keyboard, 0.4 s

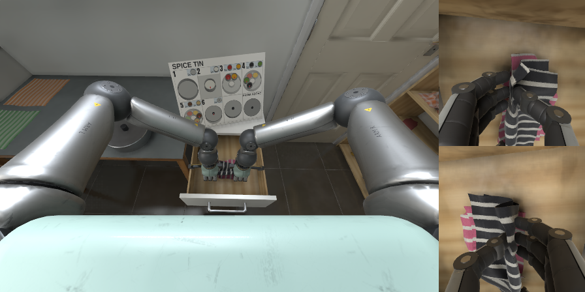R 101 718 277, 0 100 10, -2 10 -99, 0, tips 0 -9 144, 23 12 147, 0 9 146, -23 12 147. L -42 718 279, 0 100 8, 3 -8 100, 1, tips 0 9 144, 23 -11 147, 0 -9 146, -23 -11 146. Base. Head 0 58. Camera 1373, 0 85 53, 100 0 0

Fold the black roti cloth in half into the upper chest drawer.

R> a10 f9 s14 k1 x1 L> a10 f9 s14 k1 x1
